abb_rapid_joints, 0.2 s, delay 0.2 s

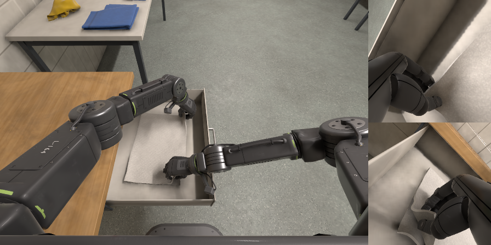R joints 62 33 -113 110 37 -18 18, 325 37 708, 2 20 -98, 8 98 20, 10, tips 12 28 104, 18 50 105, 4 51 105, -10 51 102, -23 51 92. L joints 64 3 -85 41 83 -56 -66, 595 2 707, 20 29 -93, 8 95 32, 9, tips 13 -28 105, 17 -50 105, 4 -50 106, -10 -49 102, -23 -51 92. Torso joints 675. Base. Head 0 55. Camera 126 -1 1334, 57 0 -82, 0 -100 0
T_ROB_R: MoveAbsJ [62.1,32.7,-113.0,110.1,36.7,-17.9,17.9], vmax, fine, tool0;
T_ROB_R: g_MoveTo 10.1;
T_ROB_R: Set_thumb [12.1,27.7,104.5];
T_ROB_R: Set_index [17.7,49.6,105.1];
T_ROB_R: Set_middle [3.7,51.1,105.1];
T_ROB_R: Set_ring [-10.4,51.2,102.4];
T_ROB_R: Set_little [-22.9,51.3,91.8];
T_ROB_L: MoveAbsJ [64.1,2.8,-85.3,40.7,83.0,-55.5,-65.6], vmax, fine, tool0;
T_ROB_L: g_MoveTo 9.0;
T_ROB_L: Set_thumb [12.7,-28.3,104.7];
T_ROB_L: Set_index [17.5,-49.6,105.5];
T_ROB_L: Set_middle [3.5,-50.3,105.5];
T_ROB_L: Set_ring [-10.3,-48.7,102.1];
T_ROB_L: Set_little [-23.2,-51.2,91.7];
Set_torso [674.7];
Set_base [0.0,0.0,0.0];
Set_head [0.1,55.1];

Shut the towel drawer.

T_ROB_R: MoveAbsJ [63.6,32.7,-113.9,110.9,37.7,-19.9,18.0], vmax, fine, tool0;
T_ROB_R: g_MoveTo 18.0;
T_ROB_R: Set_thumb [12.4,23.2,104.5];
T_ROB_R: Set_index [17.6,55.4,105.1];
T_ROB_R: Set_middle [3.7,55.5,105.4];
T_ROB_R: Set_ring [-10.4,56.2,102.0];
T_ROB_R: Set_little [-22.9,57.8,91.8];
T_ROB_L: MoveAbsJ [62.9,3.7,-83.1,41.3,84.8,-54.1,-67.9], vmax, fine, tool0;
T_ROB_L: g_MoveTo 18.1;
T_ROB_L: Set_thumb [12.5,-23.7,104.8];
T_ROB_L: Set_index [17.4,-55.8,105.2];
T_ROB_L: Set_middle [3.5,-55.5,105.6];
T_ROB_L: Set_ring [-10.3,-55.1,102.0];
T_ROB_L: Set_little [-23.2,-57.8,91.7];
Set_head [0.1,55.0];
